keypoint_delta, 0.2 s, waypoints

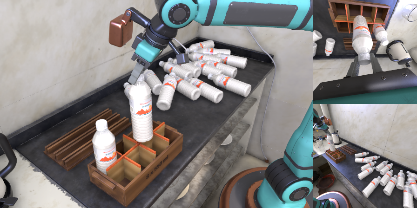R -53 332 639, -43 89 16, -34 0 -94, 31. Camera 676, 0 55 83, 100 -1 0

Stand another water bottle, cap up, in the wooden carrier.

R470500423498501490504500508
